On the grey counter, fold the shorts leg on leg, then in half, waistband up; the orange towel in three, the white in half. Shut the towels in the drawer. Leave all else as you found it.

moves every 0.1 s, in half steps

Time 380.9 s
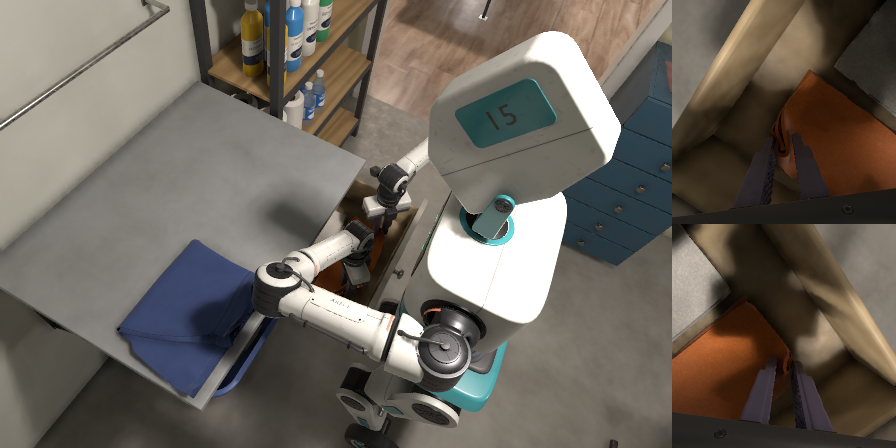C556 R573793439507600500595493529020e624713487 L547793388505600494468507594022e499694340

R510502503499500494500 L503502490497500498500
R511502506 L503502490497500498500
R509502504500500497500 L503502490497500498500
R510502503500500497500 L503502490497500498500
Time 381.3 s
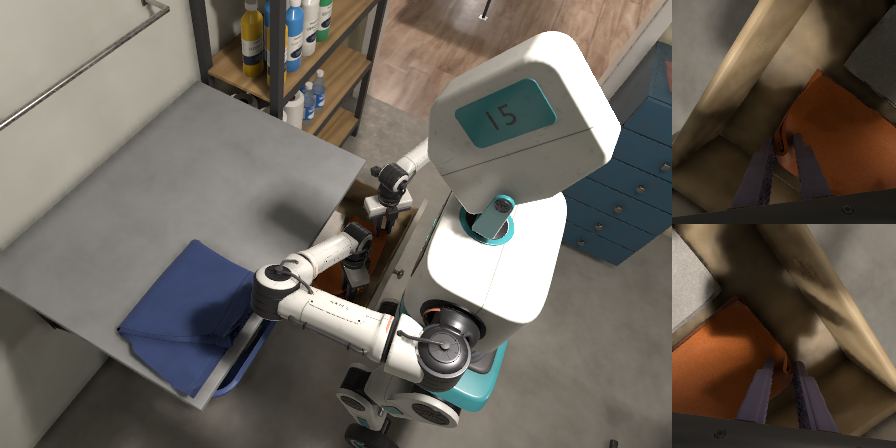C556 R575793440510599500595491529025e625712487 L547793386507599492468510594025e499694339

R509502504501500496500 L502502491
R509502504 L502502491498500499500
R508500503500500497500 L502502491497500498500
R508500503500500497500 L502500491
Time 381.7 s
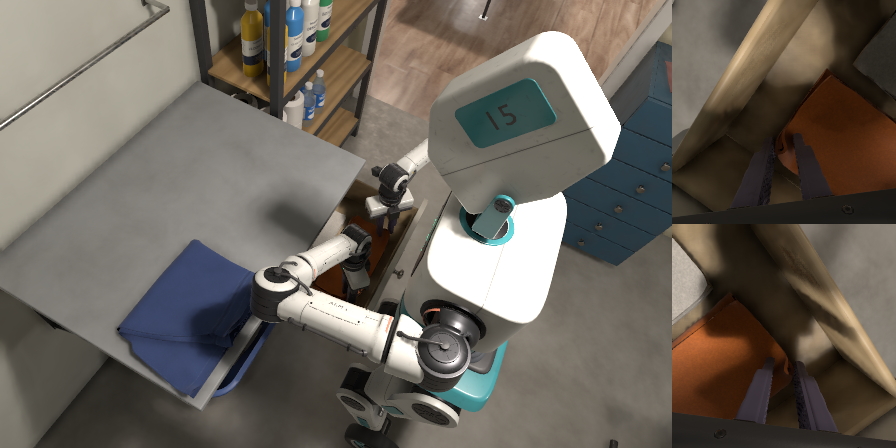C556 R577793440513599500595488529025e626712487 L548793384508599490468512594025e499694338

R505500504 L502500494
R508500503 L502500494498500499500
R508500503 L502498494
R506498502 L502496494
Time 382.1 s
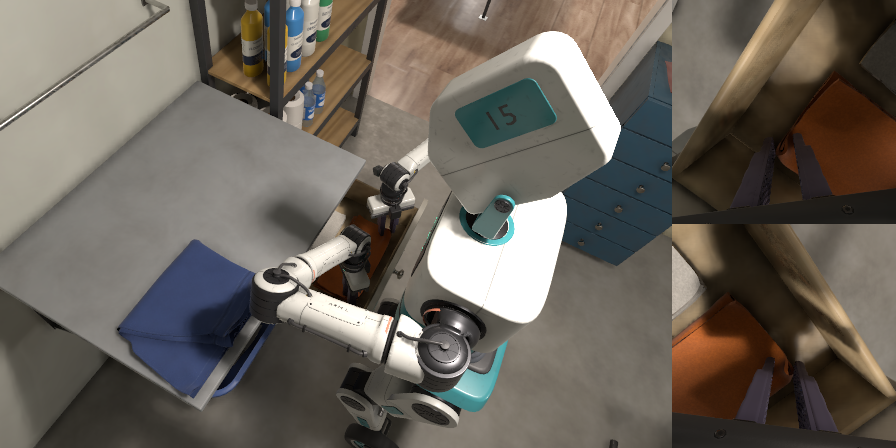C556 R578793441513599500595488529025e627711487 L548793382509599489469514594025e498694338

R504496501 L502496494
R504494501 L501494496
R504492501 L500494497
R502490501500500500503 L501492498502500501503
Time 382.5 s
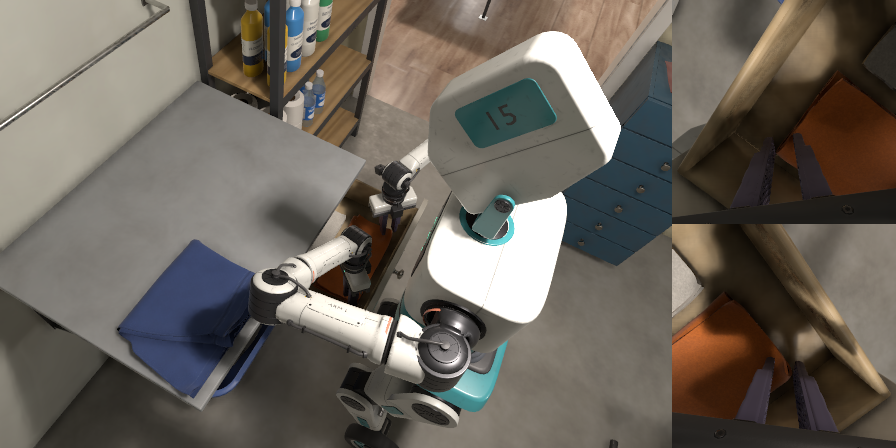C556 R580792441513599500595488529025e628710488 L548792381509599489468514594025e498694337

R500486500 L501486498
R501482498500500503500 L500480500502500501504
R501476498 L500474500500500503500
R500470500500500503505 L500470500500500503500
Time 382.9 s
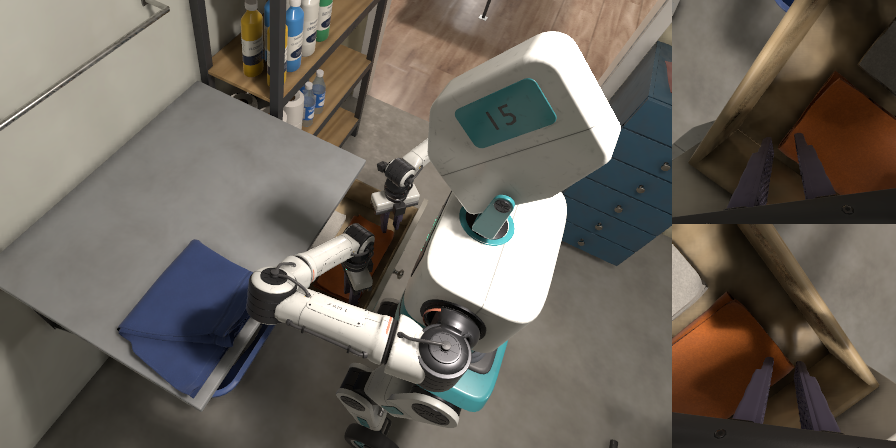C556 R580788441512599500595489529028e629708488 L549788381508599490468512594029e497691336

R499466502500500503500 L500466500503500502500
R499462502500502503500 L497464500503498502500
R494456505501504506500 L490458503505496504503
R486452512500504507500 L484450505506496505500
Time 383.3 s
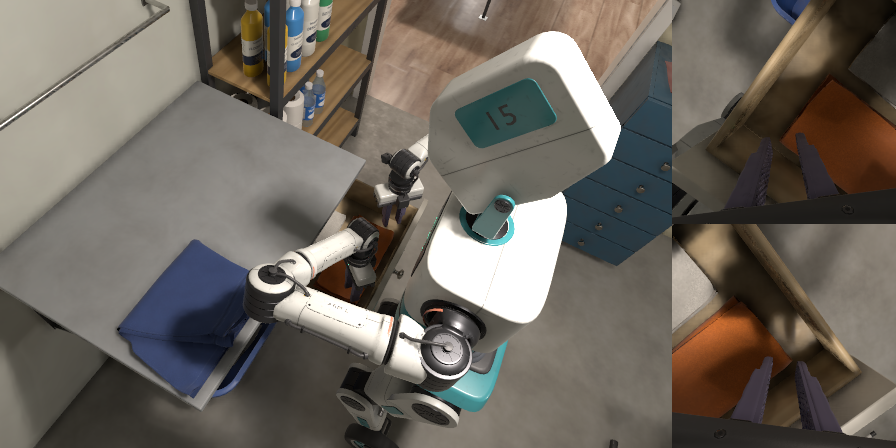C556 R579779442508600500596492528030e631704489 L548779381505600493467508594032e496685334

R479446519500504507500 L475444507506494505500
R473440520500506507503 L468440509506494505500
R470436520501506508500 L466436509505494506500
R468434516501506508500 L464434508504494505500
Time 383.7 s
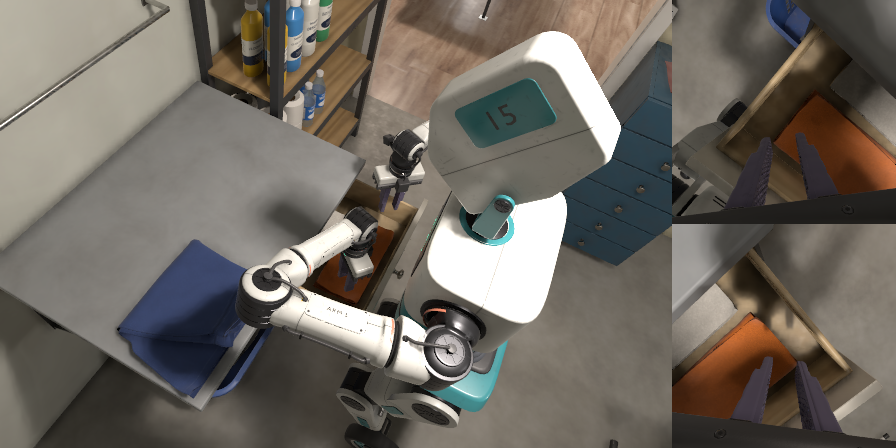C556 R573766446502600500597498524033e632698491 L541766383501600499462502593032e494676329

R466434512501506508500 L462436507506494505503
R461434509501506508500e480482507 L461436509506494505500
R458434506500508507500e468482506 L460434507506494505500
R456434505500508507500 L458432509505494506500
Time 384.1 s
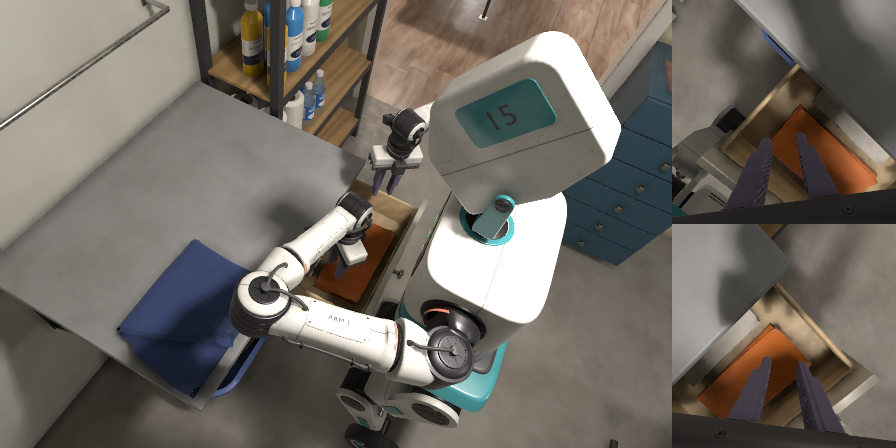C556 R565751448495600500598504518033e628694492 L532751385498600504458496591034e494668321

R458436503501506508500 L460436507504494505500e503458470
R460442503502506507500 L461442506505494504500
R467456501501504506500 L469454505505494504500
R476470499 L478470503
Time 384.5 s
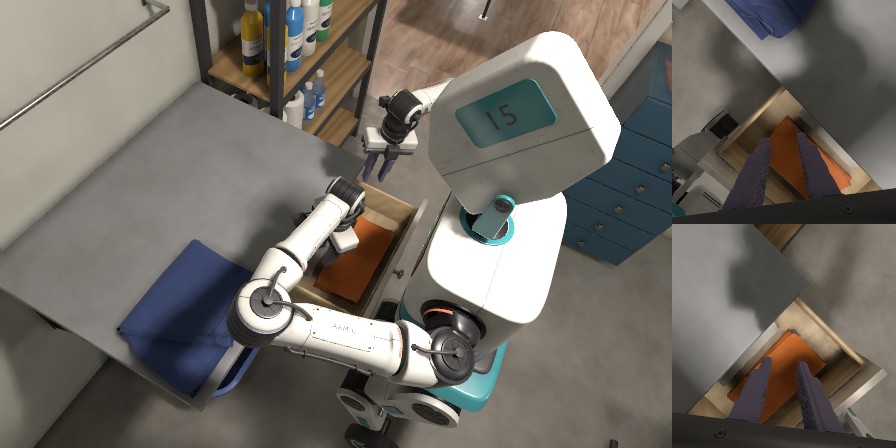C556 R556738448490599501598510514033e619692492 L524738386494600507454491588035e494661315

R487484500 L489484502
hold
L500500500
hold
R500500500500502500500
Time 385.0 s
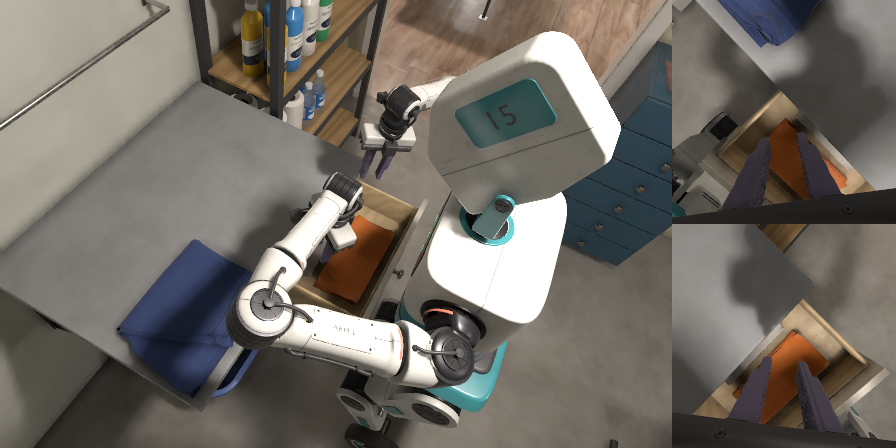C556 R555736448490599501598510514033e617692492 L523736386494600507454491588035e495660314

hold
hold
hold
L501502498
hold
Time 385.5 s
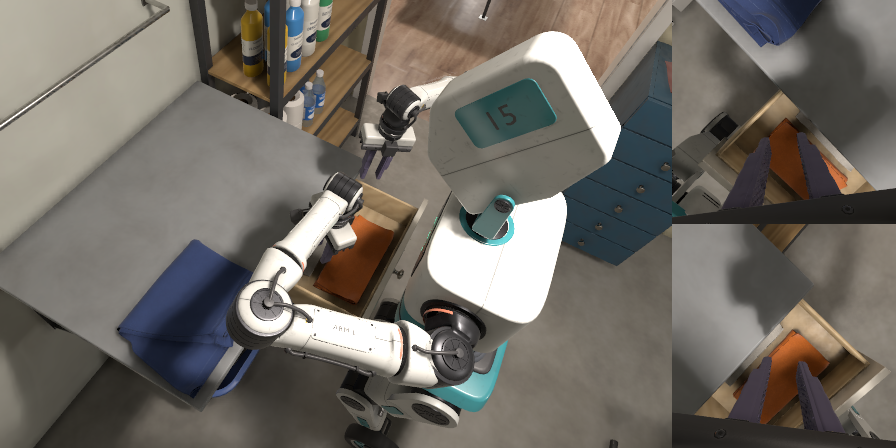C556 R555736448490599502599510513033e617692492 L523736386494600507454491588035e495660314

L500500500
hold
B496500500
B486500500
L501500498502500501500 B473500500
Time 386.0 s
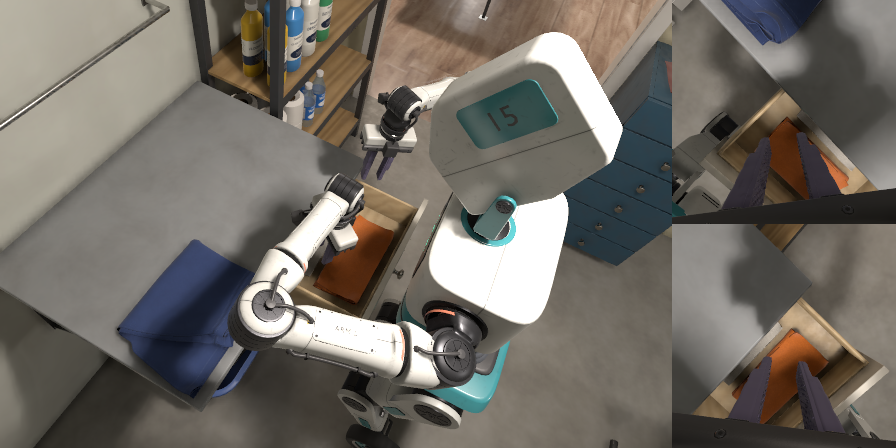C556 R556736447490599501599510513033e619692491 L525737385494600507454491588035e497660313

L504498498 B460500499
B450500499
B444500500
B441500500
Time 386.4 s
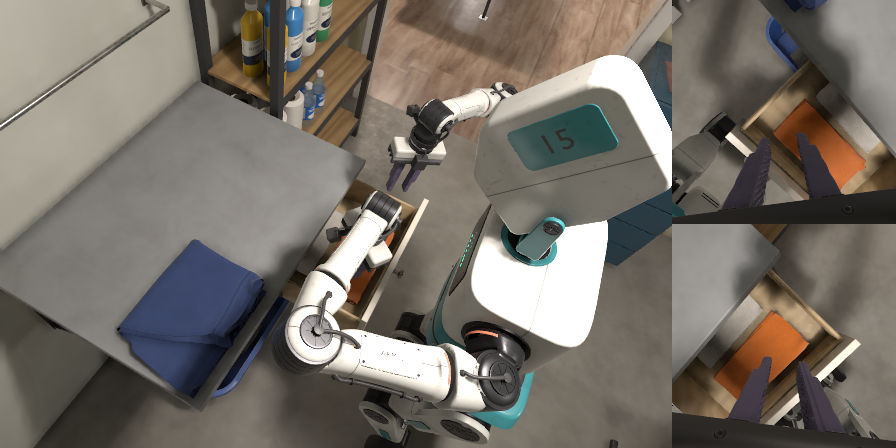C556 R576736438490599501599510513033e638692482 L544736376493599508454490588035e515660304

B442500499
B446500499
B454500500
B464500500
